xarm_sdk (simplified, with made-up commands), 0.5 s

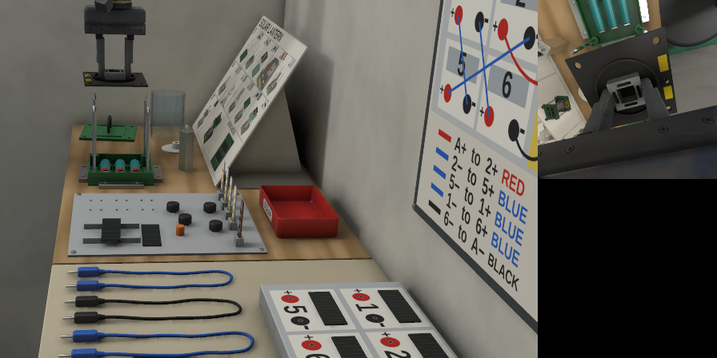R 429 131 976, 0 0 -100, -100 -6 0, 38. Base. Camera 425 -1413 1283, 19 93 -31, 98 -18 7
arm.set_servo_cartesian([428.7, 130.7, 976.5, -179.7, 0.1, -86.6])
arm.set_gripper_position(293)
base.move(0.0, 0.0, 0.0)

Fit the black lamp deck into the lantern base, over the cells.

arm.set_servo_cartesian([439.3, 25.5, 982.6, -179.8, -0.4, -89.4])
arm.set_gripper_position(9)
